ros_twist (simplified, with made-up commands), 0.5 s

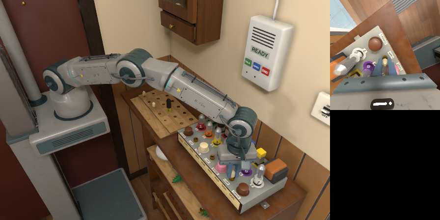R 456 -579 95, 0 0 -100, -91 42 0, 14. Base. Camera 39 -954 776, 34 72 -61, 88 -46 -5

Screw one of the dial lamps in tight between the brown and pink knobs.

twist: {linear: {x: 0.000, y: 0.000, z: -0.001}, angular: {x: 0.00, y: 0.00, z: -2.13}}
gripper: {position: 0.010}
cmd_vel: {linear: {x: 0.000, y: 0.000}, angular: {z: 0.000}}
